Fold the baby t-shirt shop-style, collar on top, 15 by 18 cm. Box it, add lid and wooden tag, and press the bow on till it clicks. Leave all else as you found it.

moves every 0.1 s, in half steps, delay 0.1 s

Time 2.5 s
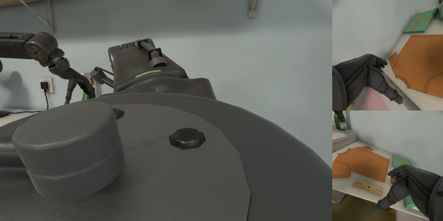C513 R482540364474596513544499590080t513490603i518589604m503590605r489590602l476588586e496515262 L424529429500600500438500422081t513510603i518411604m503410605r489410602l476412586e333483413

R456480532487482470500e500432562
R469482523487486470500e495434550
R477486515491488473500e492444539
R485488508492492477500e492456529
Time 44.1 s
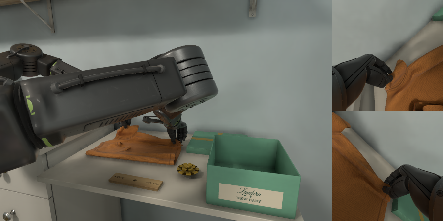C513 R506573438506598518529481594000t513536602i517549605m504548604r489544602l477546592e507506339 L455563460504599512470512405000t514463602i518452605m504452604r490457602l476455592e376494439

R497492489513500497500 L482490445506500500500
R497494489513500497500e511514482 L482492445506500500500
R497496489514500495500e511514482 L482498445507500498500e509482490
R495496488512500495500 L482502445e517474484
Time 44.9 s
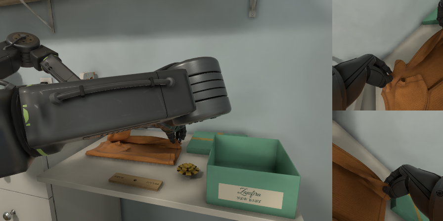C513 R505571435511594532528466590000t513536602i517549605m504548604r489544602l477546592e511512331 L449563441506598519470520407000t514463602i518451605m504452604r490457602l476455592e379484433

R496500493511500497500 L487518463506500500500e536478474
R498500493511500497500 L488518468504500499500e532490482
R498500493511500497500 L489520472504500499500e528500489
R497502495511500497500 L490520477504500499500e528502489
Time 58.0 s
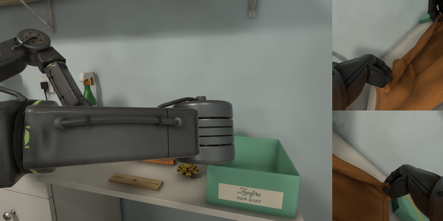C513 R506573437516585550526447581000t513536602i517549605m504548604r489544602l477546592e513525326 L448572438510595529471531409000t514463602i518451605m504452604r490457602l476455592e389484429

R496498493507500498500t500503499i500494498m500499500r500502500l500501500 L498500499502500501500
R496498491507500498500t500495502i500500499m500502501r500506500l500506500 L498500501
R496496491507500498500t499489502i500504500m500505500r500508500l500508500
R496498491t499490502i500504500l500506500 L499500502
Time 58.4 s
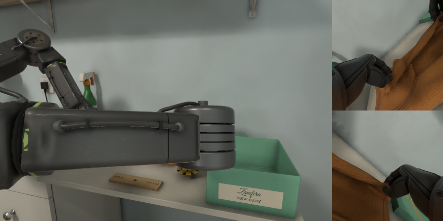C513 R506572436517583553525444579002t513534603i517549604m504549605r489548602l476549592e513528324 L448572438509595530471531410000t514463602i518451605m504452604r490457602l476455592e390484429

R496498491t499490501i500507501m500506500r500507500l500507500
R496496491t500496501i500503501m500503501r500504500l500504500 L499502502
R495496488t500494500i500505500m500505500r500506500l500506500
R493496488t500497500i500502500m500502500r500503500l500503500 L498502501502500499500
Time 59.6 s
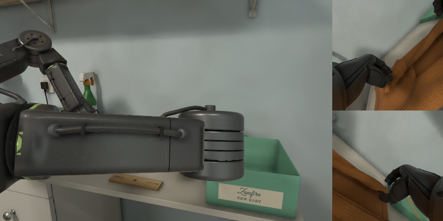C513 R504571430517583554525444579034t513516604i517563605m503563605r489564602l477565592e514527320 L449572439510595531471532410000t514463602i518451605m504452604r490457602l476455592e390485429

Rt500499500
L498500499
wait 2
R497494505491500502500t500499500i500501500m500501500r500501500l500501500
R495492509482500505500t500498500i500502500m500502500r500502500l500502500
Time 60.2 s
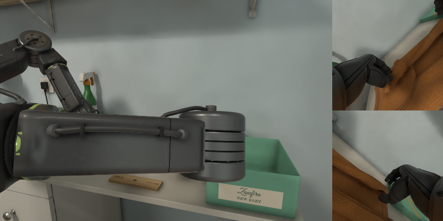C513 R504572430517583553525444579036t513515604i517563605m503563605r489564602l477566592e514527320 L448573439510595531471532410000t514463602i518451605m504452604r490457602l476455592e390485430

R492490512475500508500m500502500e493444540
R492490514473500507500t500497500i500503500m500503500r500502500l500502500e493438540
R492490514473500507500r500502500l500502500e486438544
R492492512473500507500t500498500i500502500m500502500r500502500l500502500
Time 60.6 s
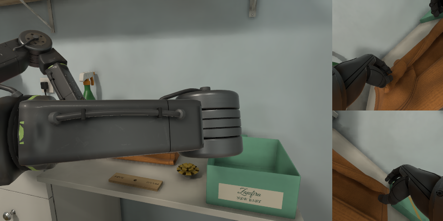C513 R503571432514589543527454585040t513513604i517565605m503566605r489566602l477568592e514520324 L448573440510595531471532410000t514463602i518451605m504452604r490457602l476455592e390485430

R492492512473500507500t500498500r500502500l500502500
R491492510473500509500t500498500i500502500m500502500r500502500l500502500
R493494511473500509500t500498500
R493494511473500507500t500498500i500502500m500502500r500502500l500502500
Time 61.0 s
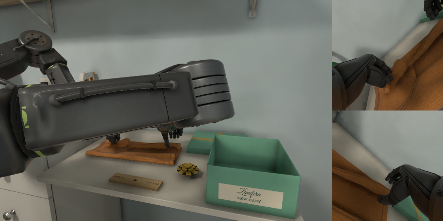C513 R502570434508596527529472592045t513511604i517568605m503568605r489569602l477571592e510509332 L448573440510595531471532410000t514463602i518451605m504452604r490457602l476455592e390485430

R491496510473500507500
R489496510475500508500t500498500i500502500m500502500r500502500l500502500
R489498510475500508500
R489500510475500508500t500498500i500502500m500502500r500502500
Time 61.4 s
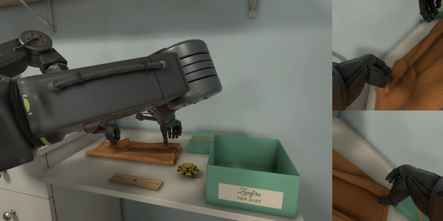C513 R500570435504599512530488595049t513509604i517570605m503570605r489570602l477573592e506503339 L448573440510595531471532410000t514463602i518451605m504452604r490457602l476455592e390485430

R490502508475500508500t500499500
R488504507475500508500t500499500l500501500
R488506507475500508500t500499500i500501500
R488506507475500508500i500501500m500501500r500501500
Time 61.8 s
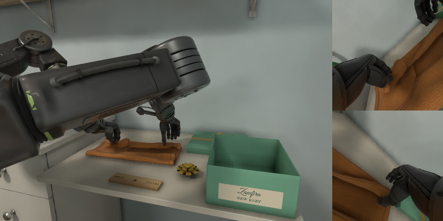C513 R499571436499600497530503595051t512507604i517571605m503571605r489572602l476574592e503503345 L448573440510595531471532410000t514463602i518451605m504452604r490457602l476455592e390485430

R488504505478500506500t500499500i500501500
R488506505478500506500t500498500i500502500m500502500r500502500l501501500
R489506503478500506500
R491504502477500508500
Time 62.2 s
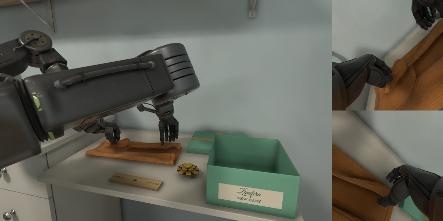C513 R497572437495598483530518594054t512506604i518573605m503573605r489573602l477574592e499506351 L448573440510595531471532410000t514463602i518451605m504452604r490457602l476455592e390485430

R492502498479500507500
R493500494484500504500
R495498488491500502500
R496498484e499490498
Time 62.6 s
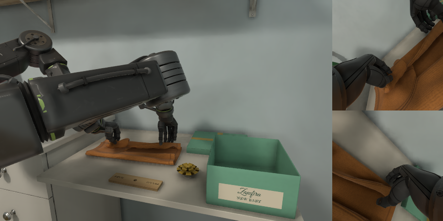C513 R496572437491596472529529591055t512505604i518574605m503573605r489574602l477574592e496507354 L448573440510595531471532410000t514463602i518451605m504452604r490457602l476455592e390485430

R497496481e505486491
R500496477e510490486
R500496475
R500496475
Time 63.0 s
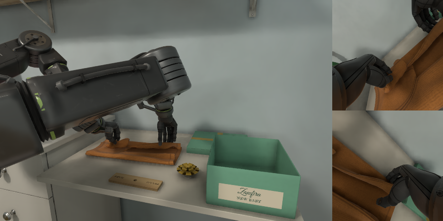C513 R495572434491595471529531591055t512505604i518574605m503573605r489574602l477574592e498505351 L448573440510595531471532410000t514463602i518451605m504452604r490457602l476455592e390485430

R500494477
R499494479
R499492479
R502492478
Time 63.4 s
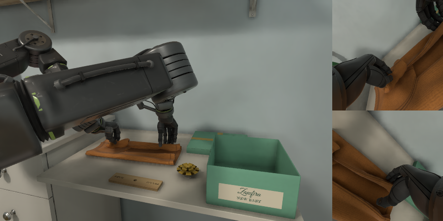C513 R496572430491595471529530591055t512505604i518574605m503573605r489574602l477574592e500503348 L448573440510595531471532410000t514463602i518451605m504452604r490457602l476455592e390485430

R502492478
R502494478
R504496478
R504498478
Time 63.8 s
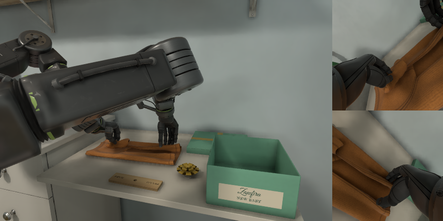C513 R496571426491595471529530591055t512505604i518574605m503573605r489574602l477574592e502502345 L448573440510595531471532410000t514463602i518451605m504452604r490457602l476455592e390485430

R504498478
R504498478
R502500478
R504502478
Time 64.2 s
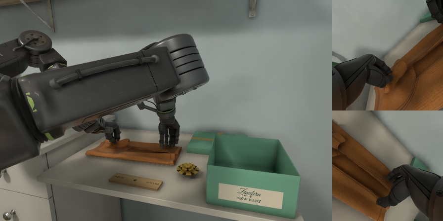C513 R497570423491595471529531591055t512505604i518574605m503573605r489574602l477574592e504501342 L448573440510595531471532410000t514463602i518451605m504452604r490457602l476455592e390485430

R504504478
R504504478
R502502484
hold
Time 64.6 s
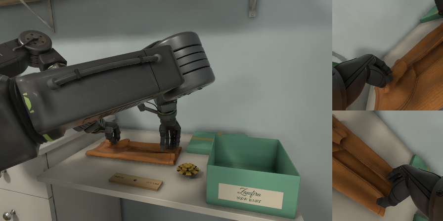C513 R498571419491595471529530591055t512505604i518574605m503573605r489574602l477574592e506501339 L448573440510595531471532410000t514463602i518451605m504452604r490457602l476455592e390485430

hold
hold
L498498493
R498498499502500499500 L497496487
L496496484e506494493
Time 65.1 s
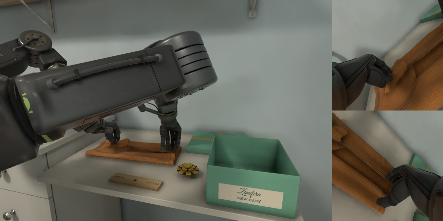C513 R498571419491595471529530591055t512505604i518574605m503573605r489574602l477574592e506501338 L448572439510595531471532410000t514463602i518451605m504452604r490457602l476455592e390485429

Rl499502499 L496496484498500501500
R498498499502500499500 L496496484
R498498499504500499500 L497496487
R498500499504500499500e498492499 L497496489496500501500t500493498i499507498
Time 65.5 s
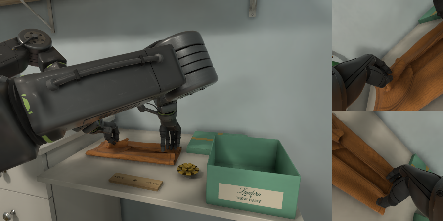C513 R498571419492596473529529591056t512505604i518574605m503573605r489574602l477573592e506501338 L448572436509595530471531410000t514463602i518451605m504452604r490457602l476455592e391484428

R498500499504500499500t500499500m500501500r500501500e498492499 L498496491493500502500t500494498
R498498499505500497500e500498500 L498496491491500502500t500497499i499505498m500501500r500498500l500498500
R498498501507500498500e503504497 L500496494489500503500t499504501i499501500m500498501r500494500l500495500
Re501500496 L500498494489500503500t499511502i500496500m500494501r500490500l500492500
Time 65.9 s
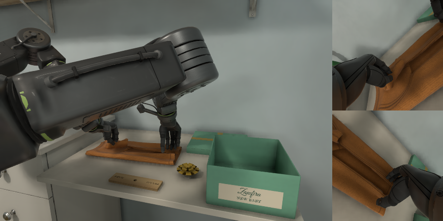C513 R498571419493597475529526592057t512504604i518574605m503574605r489575602l477573592e506500337 L448572435508596525471527408000t513464603i518451605m503452605r490455602l476453592e390483429

R498498499506500500500i500501500 L500498494491500504500t499509502i500497500m500496501r500493500
R498498499505500497500 L500498494489500503500t500511501i500493500m500493500r500492500l501493500
R498498501507500498500 L500498492487500503500t500504500i500498500m500499500r500498500l500497500
R498498501507500498500 L500500492484500504500t500506500i500494500m500494500r500494500l500493500
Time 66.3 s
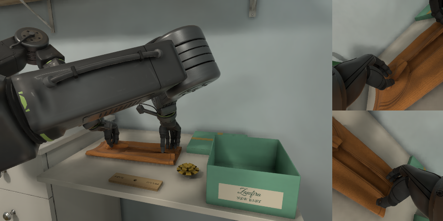C513 R498571420494598479529522593057t512504604i518574605m503574605r489575602l477573592e506499336 L448572434506598519470520407017t513475604i518446605m503446605r490445602l477445592e388483429

R498498499507500498500 L498500491484500506500t500502500i500498500m500498500r500498500l500497500
R498498499 L498500491484500506500t500506500i500494500m500494500r500494500l500494500
R498498499507500498500t500499500i500501500m500501500r500501500l500504499 L500500492484500504500t500502500i500498500m500498500r500498500l500498500
R498500501507500498500 L500502492484500504500t500506500i500494500m500495500r500495500l500494500
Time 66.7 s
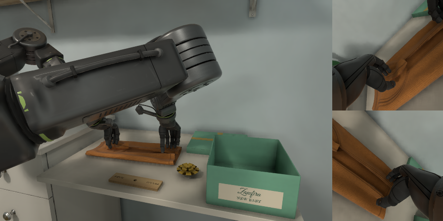C513 R498571420495598482530518594057t512504604i518575605m503574605r489575602l477574592e507499336 L448572432503600509470510405026t513480604i518441605m503441605r490441602l477439592e386483430

R498500501507500498500 L499502489482500505500t500502500i500498500m500498500r500498500l500498500
R498498501507500498500 L499500487482500505500t500506500i500495500m500495500r500495500l500495500
R498498499507500498500 L499500487482500505500t500502500i500498500m500498500r500498500l500498500
R498498499507500498500 L498498483486500505500t500505500i500496500m500496500r500496500l500496500e498498499
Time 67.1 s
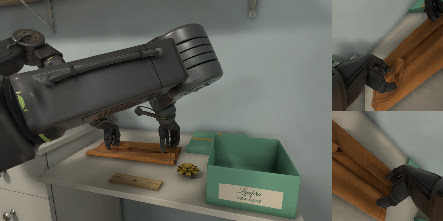C513 R498571421496599486530515594059t512504605i518575605m503575605r489576602l477577591e507499335 L448572430500600500470500405033t513484604i518438605m503438605r490437602l476436592e385484431

R498498499507500498500t500499500 L497498479489500503500t500502500i500498500m500498500r500498500e501496498
R498498501507500498500 L495498474491500504500t500504500i500497500m500496500r500496500l500496500e503496497
R498498501507500498500 L493498473491500504500t500502500m500498500r500498500l500498500
L495498474489500503500t500503500i500497500m500497500r500497500l500497500
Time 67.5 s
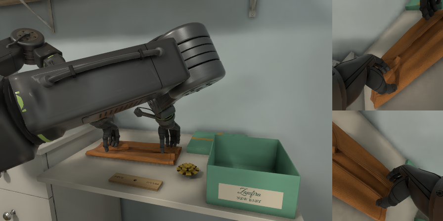C513 R498571421497599490530510595059t512503605i518575605m503575605r489576602l477577591e508499334 L448572426497600493470492405041t512487604i518434605m503433605r490433602l476431592e384483431

R498498499504500499500i500501500m500501500r500501500l500501500 L496496478489500501500
R498498499507500498500 L496496484t500503500i500497500m500497500r500497500l501497500
R498498501507500498500 L496496491498500501500m500498500
R498500501507500498500 L499494496502500501500t500504500i500496500m500496500r500496500l500497500
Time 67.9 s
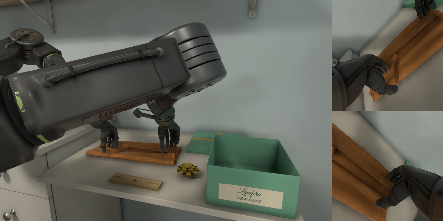C513 R498571421498600493530507595060t512503605i518576605m503576605r489576602l477577591e508499333 L447572423497599488470488405046t512490604i518432605m503431605r490431602l477428592e384483431

L501494498504500499500t500502500i500498500m500498500r500498500l500499500
R498500499504500499500 L501492502507500498500t500505500i500495500m500496500r500496500l500498500
R498498499504500499500 L503492505509500496500t500502500i500498500m500498500r500498500
R498498499505500497500 L502490509509500496500t500505500i500495500m500495500r500495500l500496499
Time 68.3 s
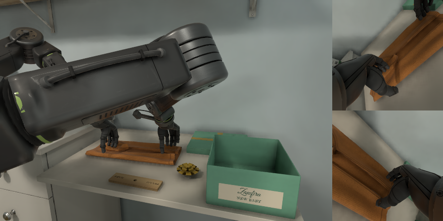C513 R498571422499600496530504595060t512503605i518576605m503576605r489576602l477577591e508500333 L447571423497600491470490405054t512493604i518427605m503428605r490427602l477426592e384482431

R498498499505500497500t500499500m500501500 L503488511509500498500t500502500i500498500m500498500r500498500l500498499
L505488514507500498500t501505500i500495500m500495500r500495500l500495498
R498500499504500499500 L508488517507500498500t501503500i500498500m500498500r500498500l500498499
L508488523509500496500t500505500i500495500m500495500r500495500l500495498
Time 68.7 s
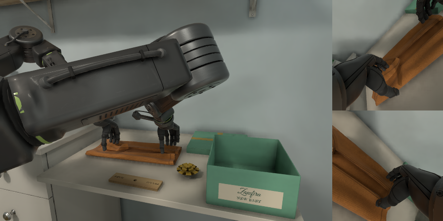C513 R498571422500600499530501595061t512502605i518576605m503577605r489576602l477577591e509500332 L449569426499600496470496405063t513498605i518423605m503423605r489422603l477421590e384481430

L510486525t500504500l500497499
R498498499 L507490519507500498500
hold
hold
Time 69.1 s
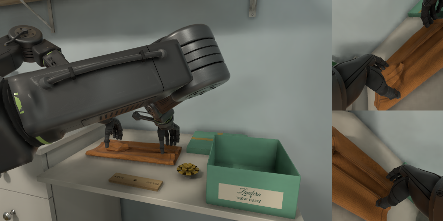C513 R498571422500600500530500595061t512502605i518576605m503577605r489576602l477577591e509500332 L450567429500600500470500405070t513502604i518419605m503420605r489419603l477418589e384481430

L498498499
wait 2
R501500498502500499500 L501500502
R503502497 L505502505
R505502495502500499500 L510504509e511502497
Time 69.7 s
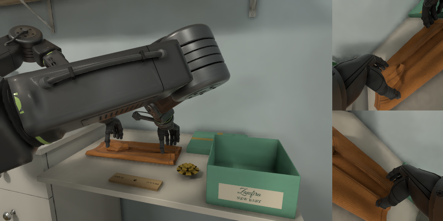C513 R498572422500600500530499595061t512502605i518576605m503577605r489576602l477577591e509500331 L451567430500600500470500405070t513502604i518419605m503420605r489419603l477418589e384481430

R507504496502500499500 L512506509502500499500
R507504496504500499500 L514508510
R507506496 L514510510504500499500
R505508495 L512512509504500499500
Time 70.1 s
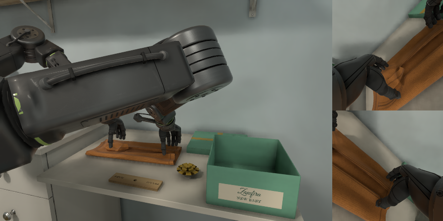C513 R499572422501600502530498595061t512502605i518576605m503577605r489576602l477577591e509501331 L453569432500600501470501405070t513502604i518419605m503420605r489419603l477418589e386482429

R503508497502500499500 L509512506
R501510498 L505514505502500499500
R501510498 L501518502
R499510498 L500520500
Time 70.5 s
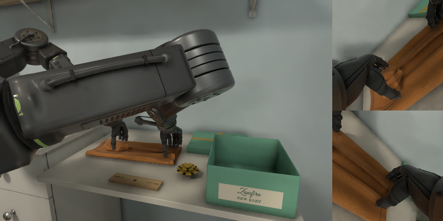C513 R500574422501600503530496595061t512502605i518576605m503577605r489576602l477577591e510502330 L455571433501600503470503405070t513502604i518419605m503420605r489419603l477418589e388484429

R499510498 L500520500
R498512499 L500520500
R498510499 L500518500
R498508499 L498516499
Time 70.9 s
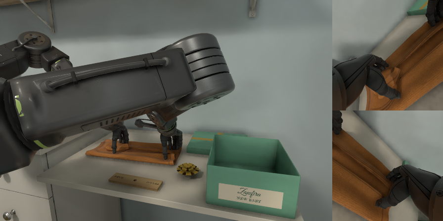C513 R500576421501600503530496595061t512502605i518576605m503577605r489576602l477577591e510503330 L455575433501600503470503405070t513502604i518419605m503420605r489419603l477418589e390486430

R498506499 L498514499
hold
R498504499
Lt500499500
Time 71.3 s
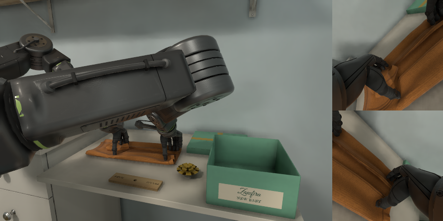C513 R500577422501600503530497595062t512502604i518576605m503577605r489576602l477577591e510504330 L455577433501600503470503405071t513502604i518419605m503419605r489419603l477418589e391488430

Li500501500
Rt501501500
Lm500501500
hold
R499502502 L499502502
R501502504t501498500i500503500m500502500r500503500l500503499 L499500504t500501500i500498500m500498500r500498500l500499500
R501502504 L498500506
R501502504t501497500i500504500m500504500r501504500l500504498 L500500506t500502500i499496500m501496500r500497500l500498499
